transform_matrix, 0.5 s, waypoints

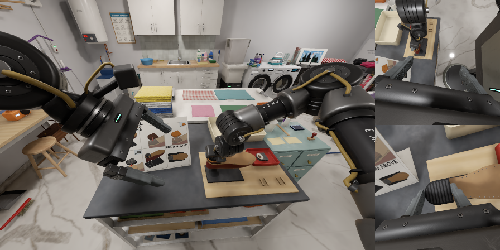R 530 -154 179, 50 1 -86, 2 -100 0, 61. L 314 42 465, 11 -65 -75, -98 6 -20, 110. Base. Camera 137 -4 665, 80 -4 -60, -5 -100 0
right matrix: 0.864 0.023 0.503 0.530 0.019 -1.000 0.013 -0.154 0.503 -0.001 -0.864 0.179; gripper: 0.061
left matrix: -0.177 -0.978 0.114 0.314 -0.758 0.061 -0.650 0.042 0.628 -0.201 -0.752 0.465; gripper: 0.110
base: 0.000 0.000 0.000

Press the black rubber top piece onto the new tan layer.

right matrix: 0.865 0.023 0.501 0.531 0.019 -1.000 0.013 -0.155 0.501 -0.002 -0.865 0.170; gripper: 0.049
left matrix: -0.177 -0.978 0.114 0.314 -0.758 0.062 -0.649 0.041 0.628 -0.202 -0.752 0.465
